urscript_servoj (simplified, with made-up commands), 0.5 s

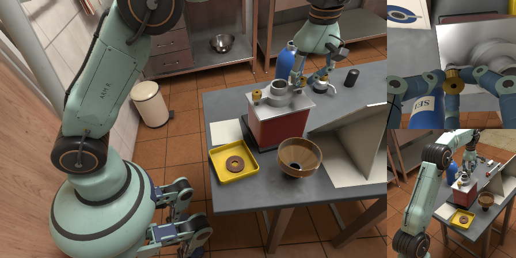R joints 12 29 61 3 83 -143, 548 -110 207, -9 2 -100, -65 75 7, 20, tips 0 -16 145, 17 10 146, -15 10 146. Torso joints 143. Base. Camera 150 -438 583, 15 66 -73, 89 -41 -20
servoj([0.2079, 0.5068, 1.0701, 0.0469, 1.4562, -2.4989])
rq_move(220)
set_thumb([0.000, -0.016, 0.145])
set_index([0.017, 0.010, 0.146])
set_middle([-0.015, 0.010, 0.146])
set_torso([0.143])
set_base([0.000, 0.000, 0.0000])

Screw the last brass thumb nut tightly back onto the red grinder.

servoj([0.2105, 0.5139, 1.0593, 0.0449, 1.4741, -1.3880])
rq_move(247)
set_thumb([0.000, -0.003, 0.139])
set_index([-0.005, 0.000, 0.133])
set_middle([0.004, -0.002, 0.134])
